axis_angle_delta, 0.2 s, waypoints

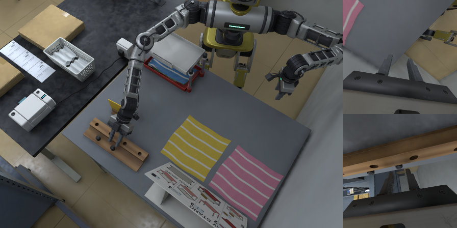R 686 -490 58, 65 -30 -69, 42 91 0, 32. L 385 222 212, 0 0 -100, -100 -1 0, 41. Base. Camera 1080 -139 1236, -44 -8 -89, -17 99 -1

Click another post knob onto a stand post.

right position: 0.0 0.0 0.0; rotation: -0.60 -0.66 0.45 0.1
left position: 0.0 0.0 0.0
base: 0.0 0.0 0.0
